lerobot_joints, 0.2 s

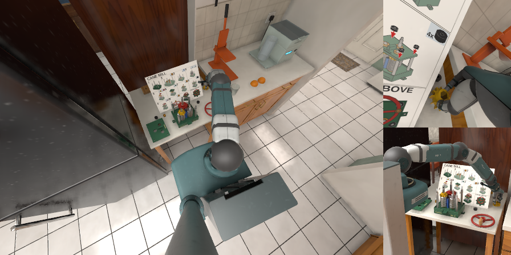R joints 23 85 49 8 6, 747 -271 47, 3 5 -100, 89 -46 1, 13, tips 15 27 124, 15 66 125, 6 44 64. Torso joints 858. Base. Camera -1 151 929, 41 -15 -90, -35 -94 0
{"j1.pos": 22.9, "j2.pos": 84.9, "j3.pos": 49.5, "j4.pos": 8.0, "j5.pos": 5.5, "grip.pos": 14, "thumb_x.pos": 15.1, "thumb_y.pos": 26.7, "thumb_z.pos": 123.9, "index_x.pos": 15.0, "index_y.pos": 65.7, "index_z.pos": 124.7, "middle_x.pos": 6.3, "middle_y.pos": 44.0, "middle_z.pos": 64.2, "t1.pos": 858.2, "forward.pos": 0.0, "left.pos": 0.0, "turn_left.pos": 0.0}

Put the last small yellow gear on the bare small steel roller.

{"j1.pos": 23.3, "j2.pos": 73.1, "j3.pos": 67.4, "j4.pos": 2.4, "j5.pos": 4.5, "grip.pos": 0, "thumb_x.pos": 15.9, "thumb_y.pos": 36.9, "thumb_z.pos": 121.5, "index_x.pos": 16.3, "index_y.pos": 56.2, "index_z.pos": 122.3, "middle_x.pos": 6.3, "middle_y.pos": 44.4, "middle_z.pos": 62.9, "t1.pos": 858.3, "forward.pos": 0.0, "left.pos": 0.0, "turn_left.pos": 0.0}
